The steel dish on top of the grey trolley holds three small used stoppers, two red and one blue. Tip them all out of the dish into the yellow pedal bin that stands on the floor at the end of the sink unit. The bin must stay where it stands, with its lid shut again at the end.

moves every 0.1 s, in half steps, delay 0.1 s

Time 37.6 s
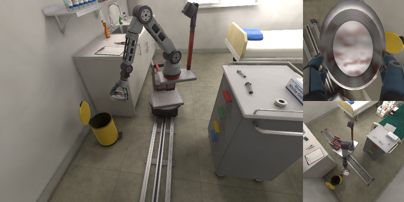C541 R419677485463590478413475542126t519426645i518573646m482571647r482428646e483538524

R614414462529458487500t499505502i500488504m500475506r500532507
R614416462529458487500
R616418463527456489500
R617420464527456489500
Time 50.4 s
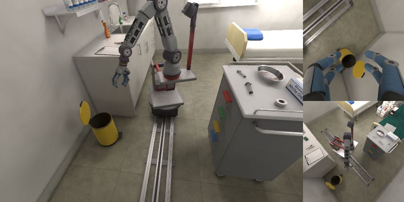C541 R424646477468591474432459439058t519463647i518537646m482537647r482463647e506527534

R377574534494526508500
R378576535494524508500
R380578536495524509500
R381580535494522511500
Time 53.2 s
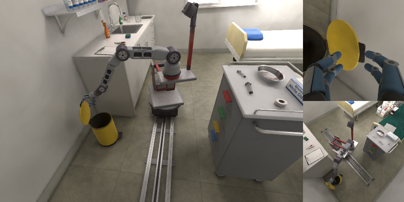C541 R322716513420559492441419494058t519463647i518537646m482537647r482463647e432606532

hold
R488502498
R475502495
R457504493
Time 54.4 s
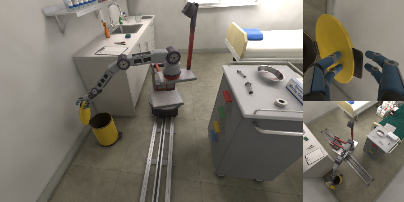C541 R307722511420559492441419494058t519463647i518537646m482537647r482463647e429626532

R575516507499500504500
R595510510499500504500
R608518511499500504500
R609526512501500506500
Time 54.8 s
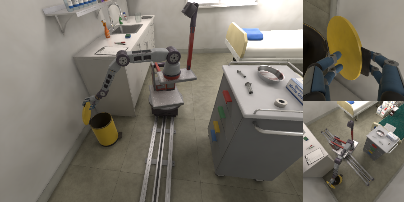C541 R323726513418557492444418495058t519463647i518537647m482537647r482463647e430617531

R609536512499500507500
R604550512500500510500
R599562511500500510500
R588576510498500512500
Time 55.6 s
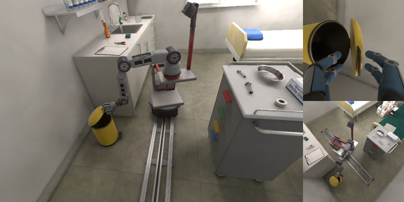C541 R360751517410544491457410496058t519463647i518537647m482537647r482463647e430628527

R532578503498502512500
R524564502500500510500
R517552501501498508500
R510538500499500507500
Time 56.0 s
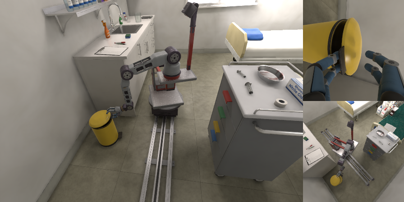C541 R366766518407537491464407496058t519463647i518537647m482537647r482463647e433648526

R506530499
R503520500
R502516501
R500512500
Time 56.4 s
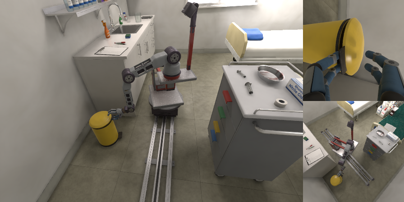C541 R367772518406534491466406497059t519463647i518537647m482537647r482463647e435656526

R500508500
R500506500
R500508500
R500508500t499501500
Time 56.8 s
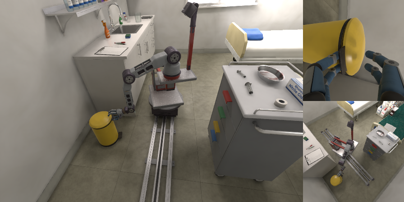C541 R367774518406534491466406497059t519463647i518537647m482537647r482463647e435658526

R500508500
R500506500
R500506500t500501500
R500506500
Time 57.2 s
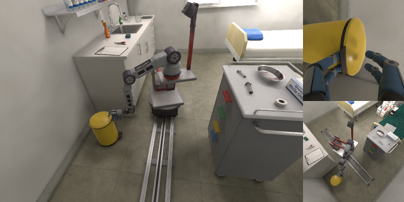C541 R367775518406534491466406497058t518463647i518537647m482537647r482463647e436660526

R500508500t501500500
hold
R500504500
hold
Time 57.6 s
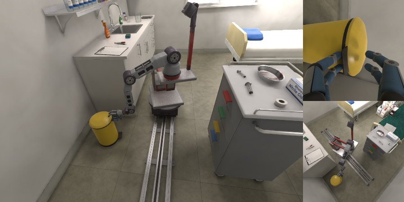C541 R367777518406534491466406497058t519463647i518537647m482537647r482463647e436661527

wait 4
R500500503
hold
hold
hold
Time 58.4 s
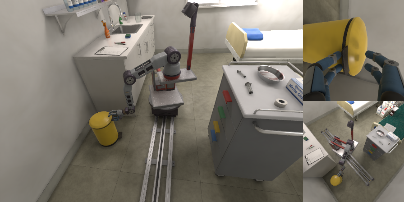C541 R367777518406534491466406497058t519463647i518537647m482537647r482463647e436661527

R506502499t500496500i500503500m500503500r500497500
R513504500t500493500i500507500m500507500r500493500
R527506502t500490500i500510500m500510500r500490500
R540502505t500489500i500511500m500511500r500489500
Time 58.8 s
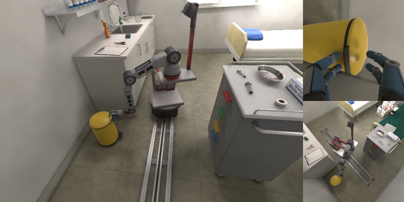C541 R368777518406534491466406497067t519458647i518541647m482541647r482459647e436662527

R554490503t500489500i500511500m500511500r500489500
R558472501t500489500i500511500m500511500r500489500
R561454498t500490500i500511500m500512500r500489500
R558440496t500490500i500512500m500512500r500489500
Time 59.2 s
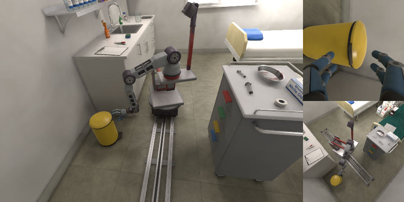C541 R381772519407535491466406497099t519442647i518557647m482557647r482443647e436656523

R552438493t500489500i500512500m500511500r500489500
R543442494t500489500i500511500m500511500r500489500
R532458495t500491500i500509500m500509500r500490500
R518472497
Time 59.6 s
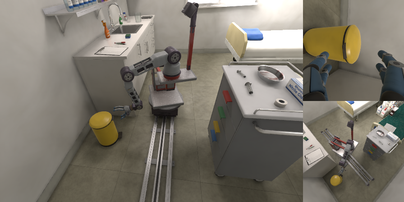C541 R390762517407535491465406497125t519429647i518570647m482570647r482430647e435648519

R508488499i500502500m500502500r500498500
R503496500
hold
hold
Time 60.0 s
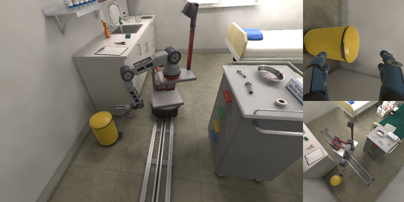C541 R392759517407534491466406497126t519426647i518574647m482574647r482426647e435645517

hold
hold
hold
hold
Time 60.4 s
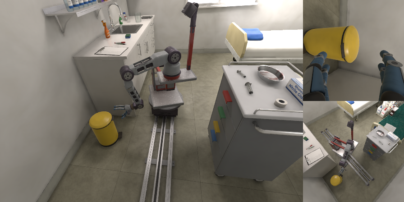C541 R392759517406534491466406497126t519426647i518574647m482574647r482426647e435645517

hold
hold
hold
hold
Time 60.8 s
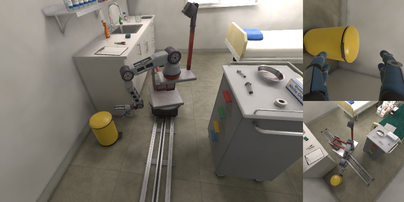C541 R392759517406534491466406497126t519426647i518574647m482574647r482426647e435645517

done
